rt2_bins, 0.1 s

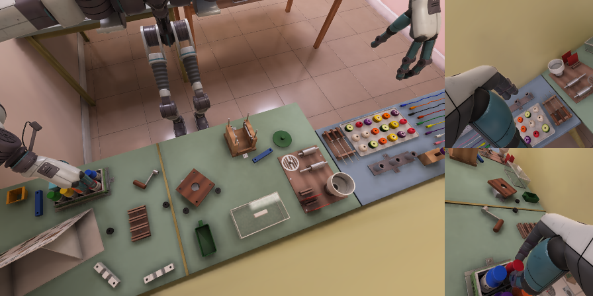R 651 -391 84, 2 1 -100, 66 75 2, 8, tips 22 38 153, 24 78 155, 9 56 79. L 599 660 325, 0 0 -100, -100 0 0, 119, tips 22 14 152, 30 -130 154, 6 -130 154. Base. Camera 957 14 767, -41 12 -91, 27 96 0

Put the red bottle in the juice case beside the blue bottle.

0 128 128 128 128 128 128 255 129 126 128 128 130 129 128 128 128 128 128 128 128 128 128 0 128 128 128 128 128 128 128 128 128 128 128 128
